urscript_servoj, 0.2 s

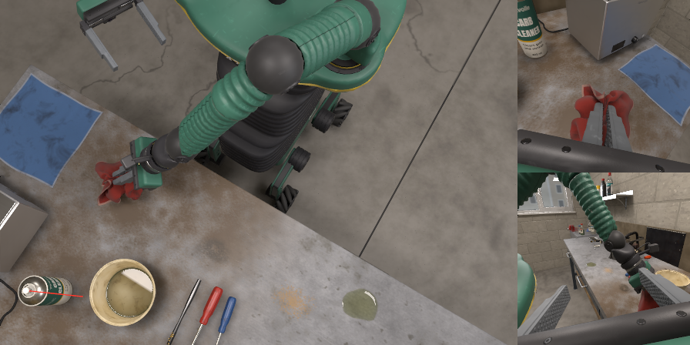R joints 66 21 17 142 58 82 8, 332 -171 1214, 37 90 -21, 92 -33 19, 110. L joints -7 46 19 106 137 12 12, 571 -106 1029, 45 -52 -72, -76 -65 0, 7. Torso joints 773. Camera 623 324 2240, -19 -13 -97, -53 85 0
servoj([1.1489, 0.3617, 0.2904, 2.4709, 1.0064, 1.4320, 0.1340]) # right
rq_move(0) # right
servoj([-0.1306, 0.8034, 0.3371, 1.8573, 2.3974, 0.2094, 0.2060]) # left
rq_move(239) # left
set_torso([0.773])

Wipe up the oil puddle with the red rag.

servoj([1.1491, 0.3607, 0.2905, 2.4723, 1.0066, 1.4317, 0.1332]) # right
servoj([-0.1234, 0.7851, 0.3194, 1.8879, 2.4062, 0.2292, 0.2063]) # left
